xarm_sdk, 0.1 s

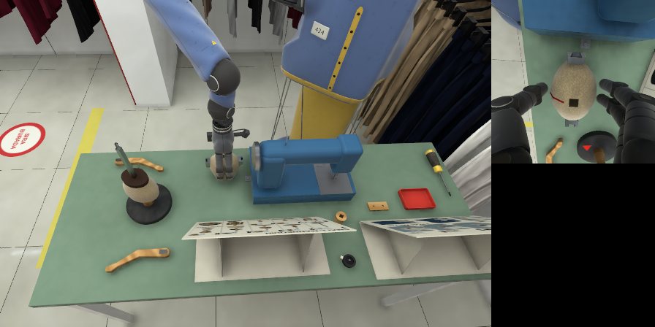R 647 -125 89, 0 0 -100, 79 61 0, 92, tips 0 -58 177, 15 57 178, -15 56 178. Base. Camera 1094 238 904, -49 -30 -82, -55 83 3
arm.set_servo_cartesian([646.5, -124.7, 89.2, 179.8, 0.2, 127.8])
arm.set_gripper_position(513)
arm.move_thumb(0.0, -57.9, 176.9)
arm.move_index(15.2, 56.6, 178.1)
arm.move_middle(-15.2, 56.4, 177.9)
base.move(0.0, 0.0, 0.0)

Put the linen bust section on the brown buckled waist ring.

arm.set_servo_cartesian([646.7, -124.9, 89.3, 179.8, 0.2, 127.8])
arm.set_gripper_position(397)
arm.move_thumb(0.0, -45.9, 176.9)
arm.move_index(15.2, 44.6, 178.1)
arm.move_middle(-15.2, 44.4, 177.9)
